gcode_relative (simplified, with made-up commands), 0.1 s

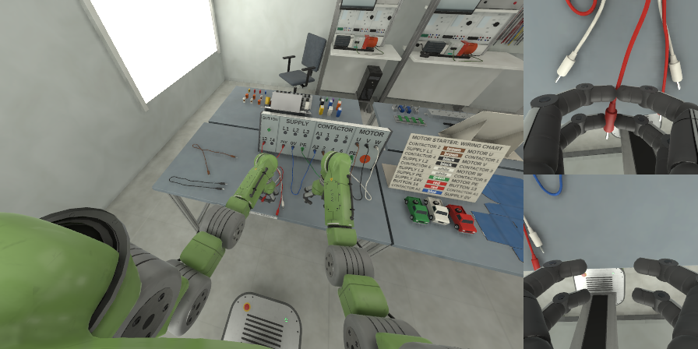R 563 -121 972, 0 0 -100, -1 -100 0, 46, tips 18 -31 131, 18 31 131, -18 31 131, -18 -31 131. L 573 122 900, 1 0 -100, -16 -99 0, 0, tips 18 12 128, 18 -2 128, -18 -12 131, -18 11 131. Base. Head 14 50. Camera 109 19 1654, 62 16 -77, 25 -97 0

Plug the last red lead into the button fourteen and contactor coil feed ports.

T1 G91 G1 X-4.5 Y19.0 Z-3.8 A-0.4 B-0.1 C-0.5 S45.8
T2 G91 G1 X12.0 Y16.3 Z11.3 A0.1 B-0.1 C1.1 S0.0
